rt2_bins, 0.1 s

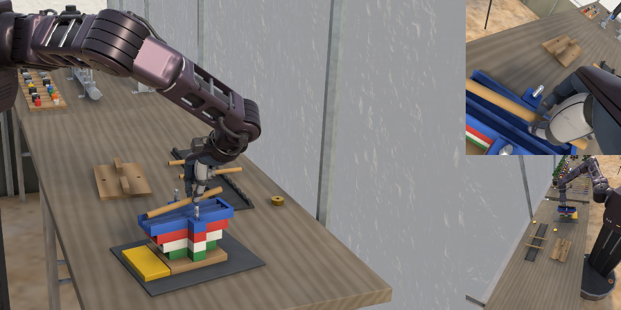R 62 -474 128, -13 12 -99, 67 74 0, 1, tips 13 31 104, 13 50 105, 6 38 53, -8 35 47, -18 35 43. Base. Camera -1097 -892 676, 90 26 -35, 29 -96 2

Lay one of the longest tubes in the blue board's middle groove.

0 128 128 124 129 130 127 255 128 128 128 128 128 128 128 128 128 128 128 128 128 128 128 128 128 128
